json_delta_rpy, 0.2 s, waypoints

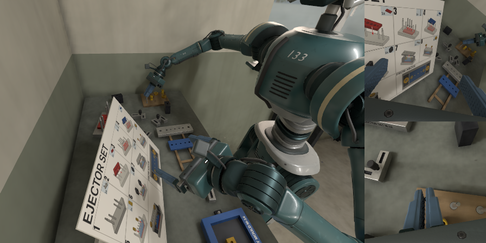R 531 -459 918, 54 32 -78, 50 -86 -1, 5. L 429 189 1093, 52 -75 -40, -71 -64 28, 110. Base. Camera 484 504 1424, -14 -80 -58, -99 12 7

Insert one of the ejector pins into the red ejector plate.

{"right": {"position": {"x": 0.0, "y": 0.0, "z": 3.5}, "rotation": {"roll": -0.1, "pitch": 0.1, "yaw": 0.0}, "grip": 0.00}, "base": {"forward": -0.2, "left": -0.1, "turn_left": 0.0}}
